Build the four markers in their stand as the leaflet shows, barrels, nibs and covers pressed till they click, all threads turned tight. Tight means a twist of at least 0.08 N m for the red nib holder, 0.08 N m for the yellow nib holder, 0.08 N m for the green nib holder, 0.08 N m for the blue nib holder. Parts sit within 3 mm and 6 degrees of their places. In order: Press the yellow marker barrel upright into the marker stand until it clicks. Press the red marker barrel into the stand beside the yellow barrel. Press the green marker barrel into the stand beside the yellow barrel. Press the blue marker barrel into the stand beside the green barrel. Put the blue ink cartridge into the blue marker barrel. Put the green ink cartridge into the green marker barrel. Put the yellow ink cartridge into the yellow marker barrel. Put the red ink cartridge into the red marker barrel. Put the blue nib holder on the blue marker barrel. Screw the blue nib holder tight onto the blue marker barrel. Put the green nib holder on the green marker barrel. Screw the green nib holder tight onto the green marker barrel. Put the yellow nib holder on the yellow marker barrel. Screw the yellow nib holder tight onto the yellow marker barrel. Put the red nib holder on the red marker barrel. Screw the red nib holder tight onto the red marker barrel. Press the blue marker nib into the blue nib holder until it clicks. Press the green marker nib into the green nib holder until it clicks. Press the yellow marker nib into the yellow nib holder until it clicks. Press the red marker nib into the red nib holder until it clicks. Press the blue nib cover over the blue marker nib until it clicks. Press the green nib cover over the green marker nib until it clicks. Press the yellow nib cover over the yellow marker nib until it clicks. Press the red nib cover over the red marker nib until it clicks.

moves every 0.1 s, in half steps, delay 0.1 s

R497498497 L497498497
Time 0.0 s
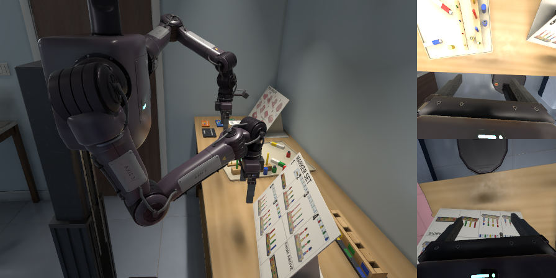C524 R535626427500600500496500600110e464602379 L521609522500600500504500400110e460505546

B501503504
B502512514
B504524528
B505535541
L496504514 B506543550
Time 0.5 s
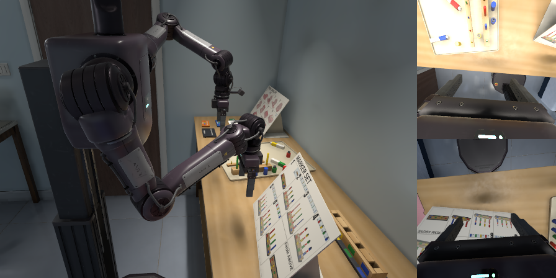C524 R535626439500600501490499599110e466602386 L516608532500600501510501401110e455505553

B506547556
B506548557
B506547555
B506542549
B505533540
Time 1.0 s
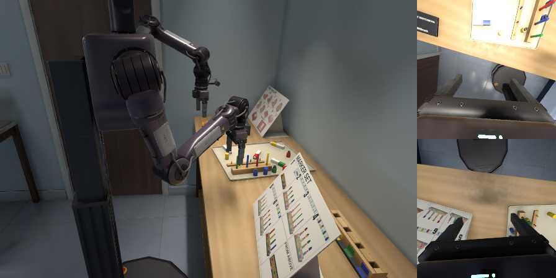C524 R529626494500600499468501595110e474602427 L489609581500600499532499405110e423505587

B503523528
B502512514
B503506508
R502500493 B507511516
B513524532
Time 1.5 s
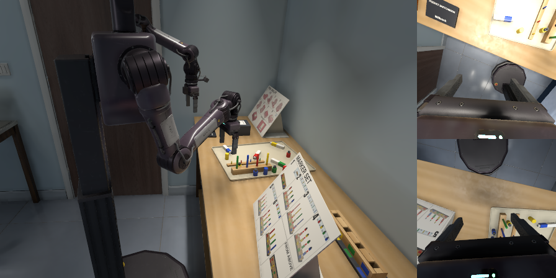C524 R525626507500600500461500592110e475602437 L480609591500600500538500408110e414505593

B519535547
B523543557
B524547561
B524547560
B522542555
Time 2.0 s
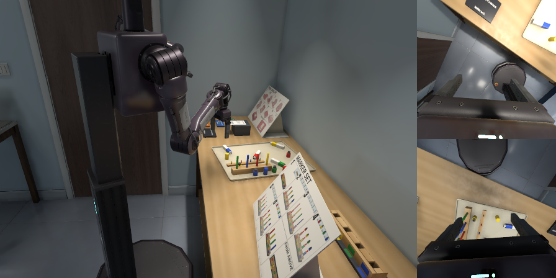C524 R514627557500600499442501582110e480602478 L451610629500600499558499418110e386506616

B518534546
B513524533
B506513517
B505506510
B511509517
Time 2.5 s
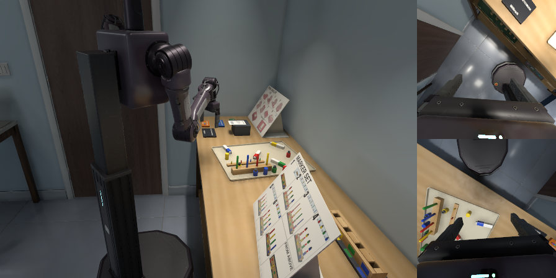C524 R505626579500600500434500575110e480602497 L434609643500600500566500425110e371505624

B521518534
B531528549
B537534559
B540537564
B539537563
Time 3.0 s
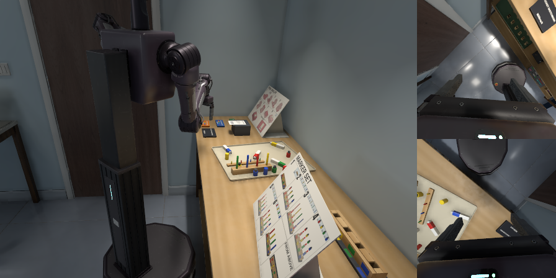C524 R491627617500600499421500561110e482602531 L410610667500600499579500439110e352505635

B535533557
B527525546
B518516530
B508507514
B506503508
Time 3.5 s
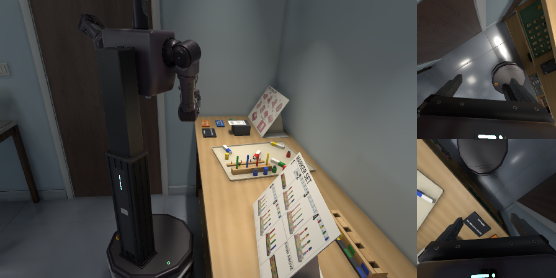C524 R475626642500600499413501549110e478602556 L387609680501600500587499451110e333505640

B513505517
B524510531
B533514543
B540518550
B544520555
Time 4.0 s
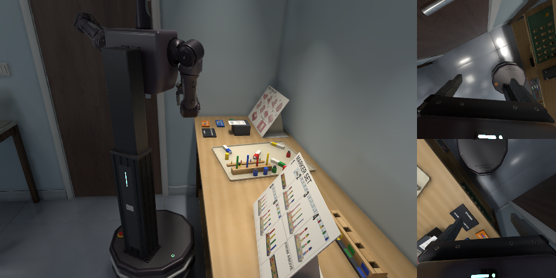C524 R466626659500600500408500539110e478602572 L375609687500600500592500461110e328505643

B544520556
B540518554
B535516547
B528512537
B519508525
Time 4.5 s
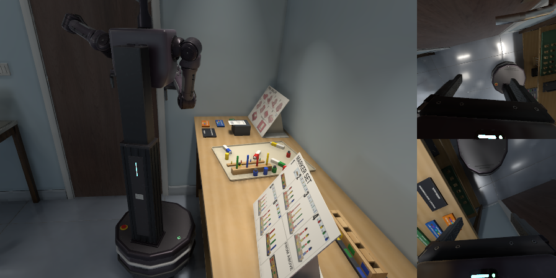C524 R441626692500600500402500519110e471602611 L346609701500600500598500481110e307506646

B508504512
hold
hold
hold
hold
